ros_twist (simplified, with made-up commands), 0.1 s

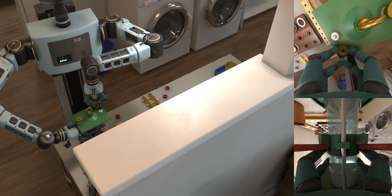R 414 -31 155, -16 95 -27, -99 -17 0, 67, tips 19 -41 130, 19 43 131, -19 39 131, -19 -38 131. L 351 23 232, 0 -1 -100, -27 -96 1, 18, tips 19 17 131, 19 -17 131, -19 -6 127, -19 6 127. Base. Camera 1428 -197 1343, -64 29 -71, 42 91 -2

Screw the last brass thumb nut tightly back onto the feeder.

right_twist: {linear: {x: 0.000, y: 0.000, z: 0.000}, angular: {x: 0.00, y: 0.00, z: 0.00}}
right_gripper: {position: 0.053}
right_thumb: {thumb_x: 0.000, thumb_y: 0.000, thumb_z: 0.000}
right_index: {index_x: 0.000, index_y: 0.000, index_z: 0.000}
right_middle: {middle_x: 0.000, middle_y: 0.000, middle_z: 0.000}
right_ring: {ring_x: 0.000, ring_y: 0.000, ring_z: 0.000}
left_twist: {linear: {x: 0.003, y: -0.006, z: 0.025}, angular: {x: 0.00, y: 0.00, z: 0.00}}
left_gripper: {position: 0.004}
left_thumb: {thumb_x: 0.000, thumb_y: 0.041, thumb_z: 0.013}
left_index: {index_x: 0.000, index_y: -0.060, index_z: 0.030}
left_middle: {middle_x: 0.000, middle_y: -0.052, middle_z: 0.023}
left_ring: {ring_x: 0.000, ring_y: 0.052, ring_z: 0.024}
cmd_vel: {linear: {x: 0.000, y: 0.000}, angular: {z: 0.00}}
